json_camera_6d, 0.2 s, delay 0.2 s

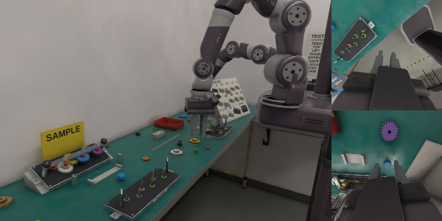R 240 29 1545, -4 97 24, 28 -22 93, 41. L 112 78 832, -3 97 24, 99 0 15, 23. Base. Camera 450, 4 -97 -24
{"right": {"position": [0.240, 0.029, 1.545], "rotation": [-0.960, -0.101, 0.262, 0.278, -0.223, 0.934], "gripper": 0.041}, "left": {"position": [0.112, 0.078, 0.832], "rotation": [-0.146, -0.244, 0.959, 0.989, -0.002, 0.150], "gripper": 0.023}, "base": [0.000, 0.000, 0.000]}

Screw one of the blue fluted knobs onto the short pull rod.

{"right": {"position": [0.250, 0.068, 1.552], "rotation": [-0.960, -0.100, 0.262, 0.279, -0.222, 0.935], "gripper": 0.041}, "left": {"position": [0.112, 0.078, 0.832], "rotation": [-0.147, -0.245, 0.958, 0.989, -0.002, 0.151], "gripper": 0.023}, "base": [0.000, 0.000, 0.000]}
